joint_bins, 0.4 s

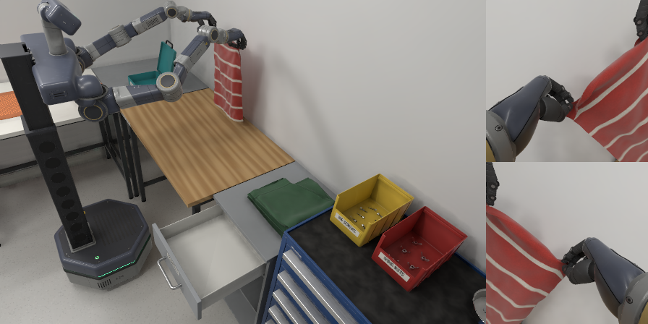R joints 16 104 -63 38 68 -47 8, 798 -118 1274, 55 15 -83, 79 22 57, 0, tips 15 47 121, 22 59 126, 4 56 125, -12 51 122, -28 53 109. L joints 18 104 -64 39 69 -46 9, 797 131 1272, 55 -14 -82, -80 21 -57, 0, tips 17 -47 122, 23 -59 127, 4 -55 125, -12 -49 122, -28 -51 109. Torso joints 555. Base. Camera -90 -1440 1857, 46 62 -63, 83 -55 8

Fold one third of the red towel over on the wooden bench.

129 121 120 128 131 140 128 0 128 128 128 128 128 128 128 128 128 128 128 128 128 128 128 126 119 127 126 125 136 125 0 128 128 128 128 128 128 128 128 128 128 128 128 128 128 128 127 128 128 128
